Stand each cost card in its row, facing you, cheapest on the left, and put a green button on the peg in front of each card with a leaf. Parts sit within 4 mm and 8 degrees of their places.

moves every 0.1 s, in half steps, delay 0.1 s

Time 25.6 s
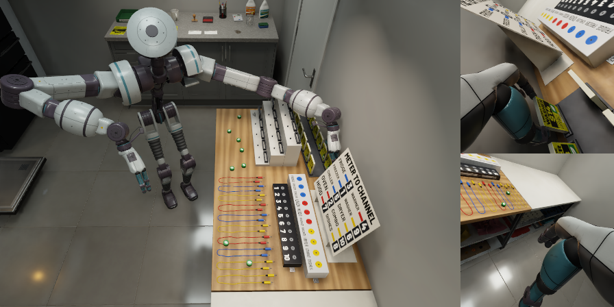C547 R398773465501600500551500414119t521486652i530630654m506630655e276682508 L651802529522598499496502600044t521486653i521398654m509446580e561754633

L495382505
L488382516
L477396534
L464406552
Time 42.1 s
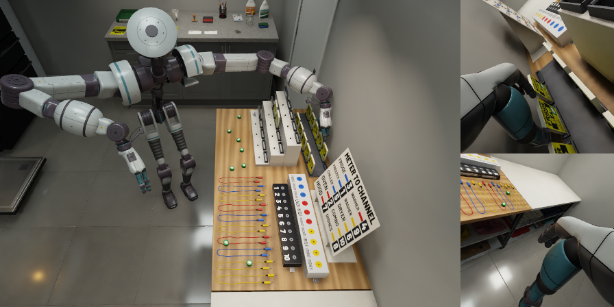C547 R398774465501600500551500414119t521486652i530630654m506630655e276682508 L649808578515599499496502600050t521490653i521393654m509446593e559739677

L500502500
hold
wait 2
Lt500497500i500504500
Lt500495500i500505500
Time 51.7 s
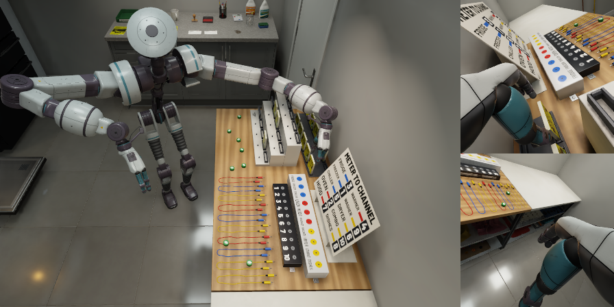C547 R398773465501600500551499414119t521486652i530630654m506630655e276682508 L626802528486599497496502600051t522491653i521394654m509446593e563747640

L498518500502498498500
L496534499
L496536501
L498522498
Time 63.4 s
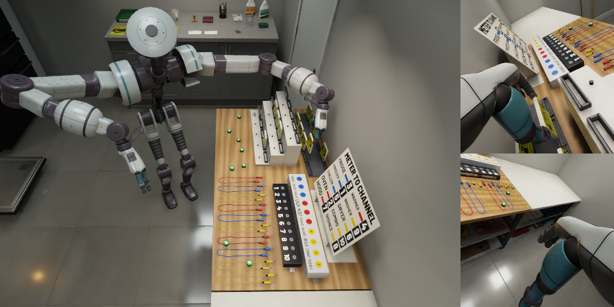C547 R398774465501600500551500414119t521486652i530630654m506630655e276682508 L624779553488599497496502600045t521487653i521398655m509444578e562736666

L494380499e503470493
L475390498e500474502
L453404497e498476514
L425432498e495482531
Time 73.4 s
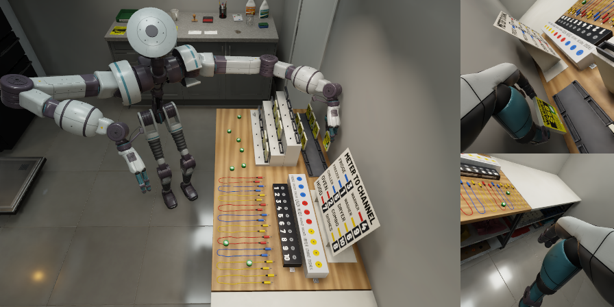C547 R398773465501600500551500414119t521486652i530630654m506630655e276682508 L647778554515599498496502600044t522486653i521398655m509445579e563733661

L420424496
L406438496500502502500
L396452494
L394462492500502502500
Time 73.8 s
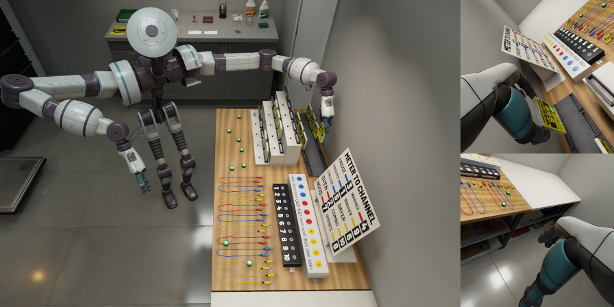C547 R398774465501600500551500414119t521486652i530630654m506630655e276682508 L628763553515599499497502600044t521486653i521398655m509445579e561730671

L392466493
L392468493500502502500
L390466493
L390470493500504502500
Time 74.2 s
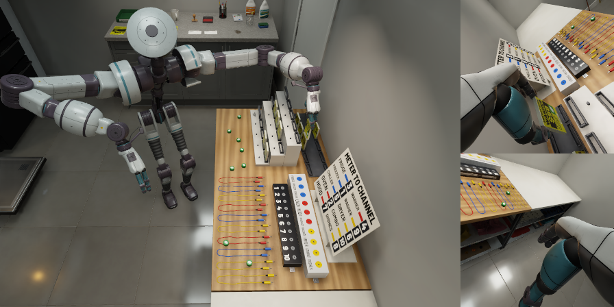C547 R398774465501600500551500414119t521486652i530630654m506630655e276682508 L606756552515599499498502600044t521486653i521398655m509445579e558727680

L392484495
L398504494
L416532493498502502500
L439558495
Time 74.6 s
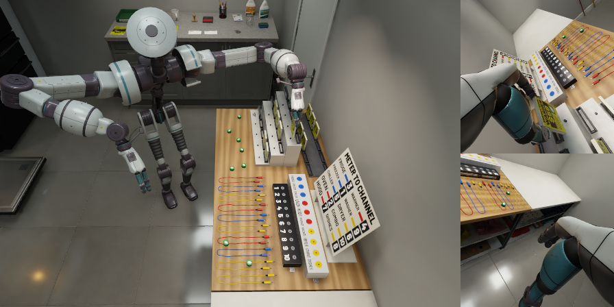C547 R398774465501600500551500414119t521486652i530630654m506630655e276682508 L586756551515599498499502600044t522486653i521398655m509445579e556726686

L463580498
L482588499
L494586499
L500574500500500500500
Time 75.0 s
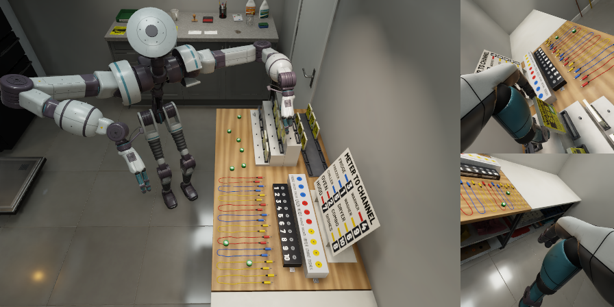C547 R398774465501600500551500414119t521486652i530630654m506630655e276682508 L581773550515599498500502600044t521486653i521398655m509445579e555727689

L500544500
hold
L498500500
hold
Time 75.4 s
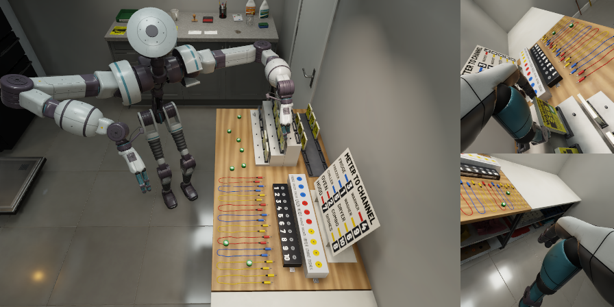C547 R398773465501600500551500414119t521486652i530630654m506630655e276682508 L581778550515599498499502600044t521486653i521398655m509445579e555728689

hold
L500504500
L500512500
L498520500
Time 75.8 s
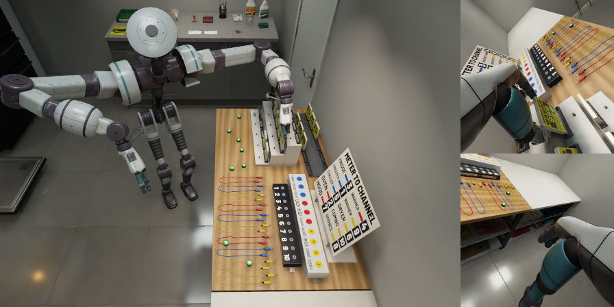C547 R398773465501600500551500414119t521486652i530630654m506630655e276682508 L581779551515599498500502600044t521486653i521398655m509445579e555728689

L498524500
L500522500
L500520500
L500512500
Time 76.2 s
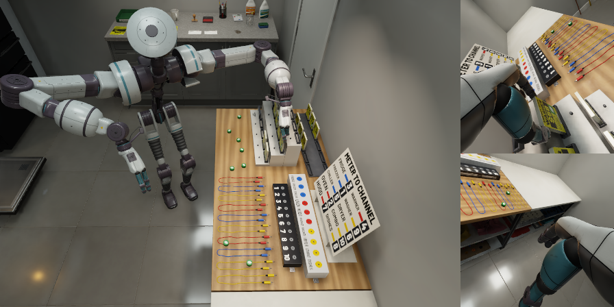C547 R398773465501600500551500414119t521486652i530630654m506630655e276682508 L581783551515599498500502600044t521486653i521398655m509445579e555729689

hold
hold
L500500500t500485499i502515499m500499500
L500502500t500495500i501505500m500499500
Lt500501500i500499500m500501500
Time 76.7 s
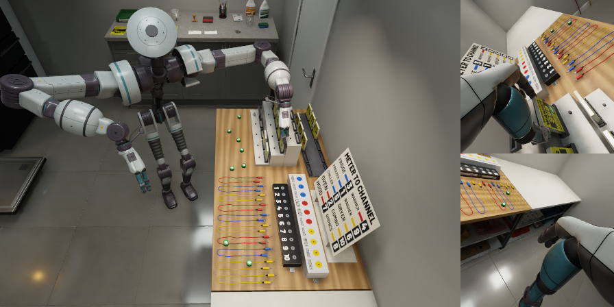C547 R398773465501600500551500414119t521486652i530630654m506630655e276682508 L581785551515599498500502600045t521487653i521398655m509445579e555729689

L500500500m500501500
L500496500t500501500
L500490500i500499500
L500472500t500502500i500497500
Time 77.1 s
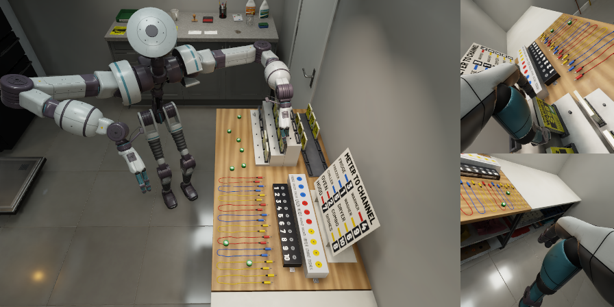C547 R398774465501600500551500414119t521486652i530630654m506630655e276682508 L581784551515599498500502600048t521489653i521396655m509445579e555729689

L505456503500500502500t500503500
L520456513501500504500t500502500m500500501
L542470526499500508500m500501507
L570490544500498512500m500500507
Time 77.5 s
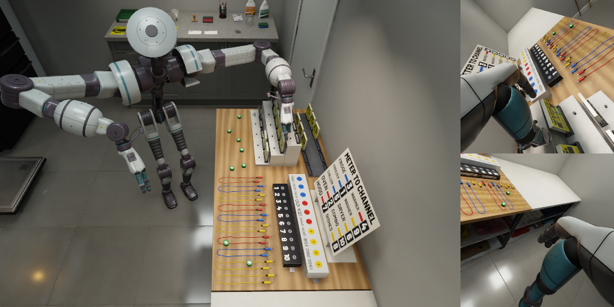C547 R398774465501600500551500414119t521486652i530630654m506630655e276682508 L586776554511599498500502600051t521491653i521393655m509446583e554727690

L590500555500498516500i500501500m500499509
L599506562501498518500m500500508
L601508561499498518500t500499500
L598514560499496518500
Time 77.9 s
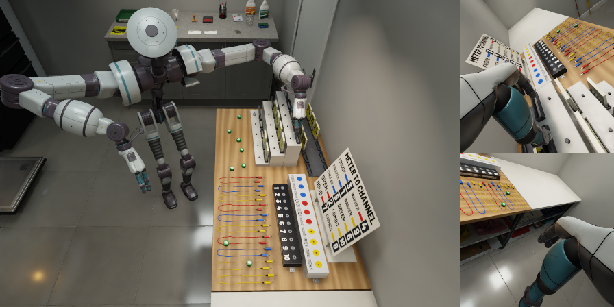C547 R398773465501600500551499414119t521486652i530630654m506630655e276682508 L603777564501600498498502600050t521491653i521394655m509446591e554727692

L594522558499496520500
L585542552501498518500
L574560543500498514500m500499501
L551576530
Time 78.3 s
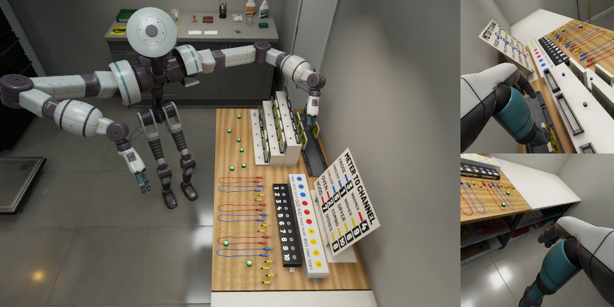C547 R398773465501600500551499414119t521486652i530630654m506630655e276682508 L620785575488599497496503600050t521490653i521394655m509446592e556730687

L531582519
L516580510
L507572505
L500546502
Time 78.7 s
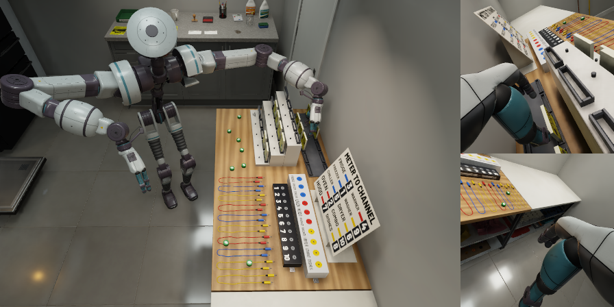C547 R398773465501600500551499414119t521486652i530630654m506630655e276682508 L624802577487599497496502600050t521490653i521394655m509445593e556734685

hold
L500500500
L500498500
hold
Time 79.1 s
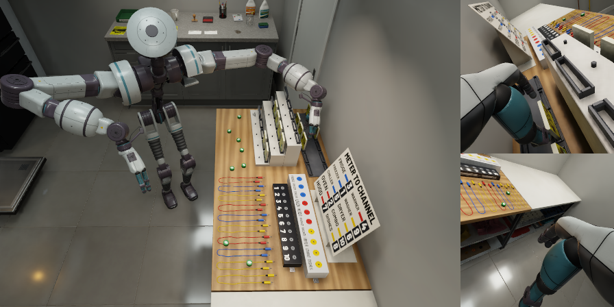C547 R398773465501600500551500414119t521486652i530630654m506630655e276682508 L624803577487599497496502600050t521490653i521394655m509445593e556734685

L500508500
L498524500
L496532501500500502500e501500496
L496526499
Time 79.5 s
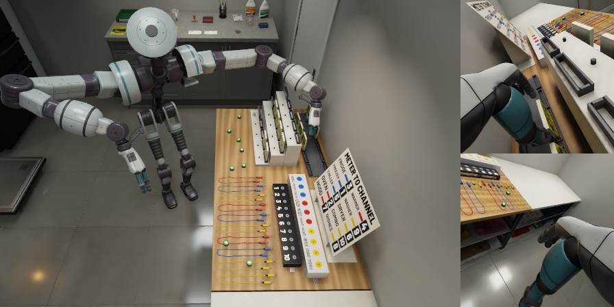C547 R398774465501600500551500414119t521486652i530630654m506630655e276682508 L624807578487599498496502600050t521490653i521394655m509445593e556734684

L500512498500500500500
hold
hold
hold
Lt500497500i500503500
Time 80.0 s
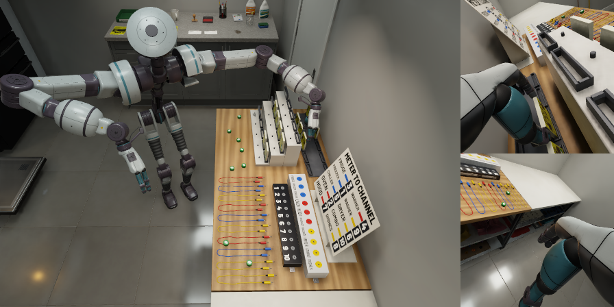C547 R398773465501600500551500414119t521486652i530630654m506630655e276682508 L624808577487599498496502600048t521489653i521395655m509445593e557734684

Lt500496500i500505500
Lt500496500
Lt500500499i500501500
Lt500493500i501507500m500500498
Lt501486499i502514499m500501496
Lt501480499i502519499
Lm500500496
Lt501479498i502520498m500500496
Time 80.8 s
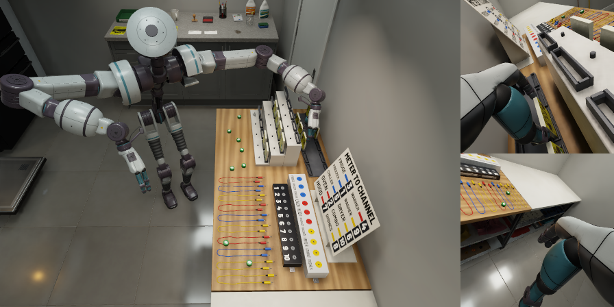C547 R398773465501600500551500414119t521486652i530630654m506630655e276682508 L624808577487599498496502600044t521487653i521398655m509446589e557734684

Lm500500496
Lm500500496
Lm500500496
hold
